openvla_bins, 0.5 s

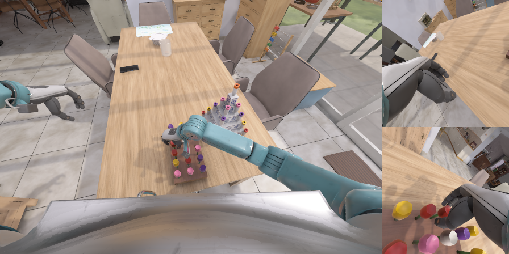R -86 84 608, 0 54 84, -92 -34 22, 38, tips 15 20 125, 21 73 126, 4 73 125. L -414 -55 455, 0 54 84, -7 84 -54, 41, tips 15 -19 124, 21 -75 126, 4 -75 125. Base. Head -2 57. Camera 672, 0 -54 -84

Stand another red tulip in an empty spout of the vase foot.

128 128 128 128 128 128 20 128 137 128 128 121 128 128 120 129 128 128 128 128 128 128 111 128 128 128 128 128 128 128 128 128 128 128 128 128 128
